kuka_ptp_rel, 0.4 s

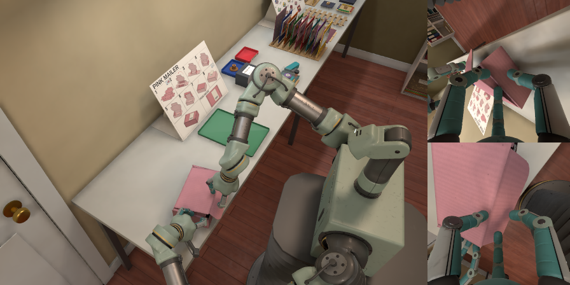R joints 116 10 -122 115 -107 70 90, 436 -22 96, 19 -3 -98, -97 15 -19, 45, tips 0 -29 146, 26 15 147, -28 15 147. L joints 58 41 -56 96 -103 88 100, 490 93 70, -9 -71 -70, 12 69 -72, 35, tips 0 26 147, 22 -13 147, -21 -14 146. Torso joints 266. Base. Camera 228 570 1105, 24 -62 -75, -93 -36 0

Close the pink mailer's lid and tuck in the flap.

R: PTP_REL {A1 -5.42, A2 2.05, A3 2.44, A4 -12.78, A5 16.48, A6 6.30, A7 -22.83}
R: GRIP(44.0)
R: SET_thumb({thumb_x 0.0, thumb_y -1.1, thumb_z -0.5})
L: PTP_REL {A1 0.06, A2 0.02, A3 0.00, A4 -0.02, A5 0.04, A6 0.05, A7 -0.03}
L: GRIP(18.9)
L: SET_middle({middle_x -1.2, middle_y 0.8, middle_z 0.3})
